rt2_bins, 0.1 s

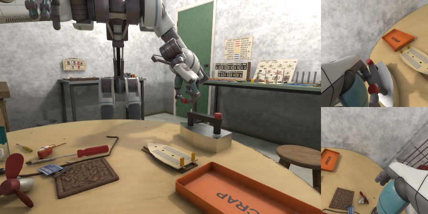R 613 -212 423, 0 0 -100, 100 0 0, 119, tips 21 -14 152, 30 130 154, 6 130 155. L 515 248 143, 0 1 -100, -89 -45 0, 10, tips 24 -36 133, 26 -77 135, 9 -56 79. Base. Camera 1236 -54 291, -95 25 -21, 25 97 0

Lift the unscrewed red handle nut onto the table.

0 128 128 128 128 128 128 0 128 128 128 128 128 128 128 128 128 120 125 128 127 127 101 255 128 128 128 128 128 128 128 128 128 128 128 128
